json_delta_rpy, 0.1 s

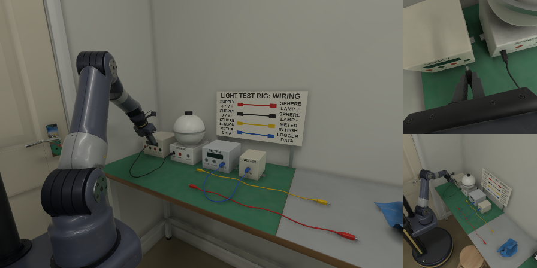R 583 283 119, 50 2 -87, 3 -100 0, 12. Base. Camera -133 -486 412, 82 51 -24, 53 -85 -2

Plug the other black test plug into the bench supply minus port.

{"arm": {"position": {"x": 0.9, "y": -0.6, "z": 0.2}, "rotation": {"roll": 0.1, "pitch": 0.0, "yaw": -0.5}, "grip": 0.00}}
